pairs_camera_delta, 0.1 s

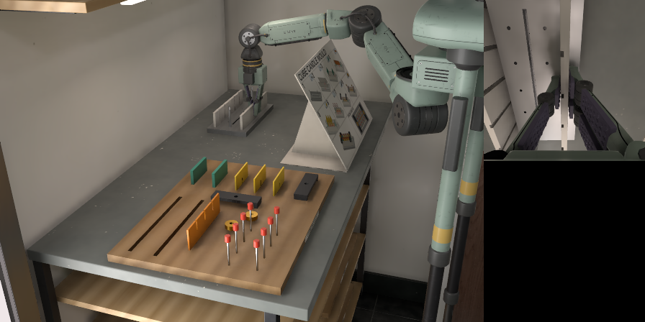R 41 -175 1912, 5 91 42, 93 11 -34, 8. Base. Camera 690, -3 -91 -42

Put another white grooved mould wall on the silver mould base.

position x=+0 y=+1 z=+0 grip=+12 | base forward=+0 left=+0 turn_left=+0.0
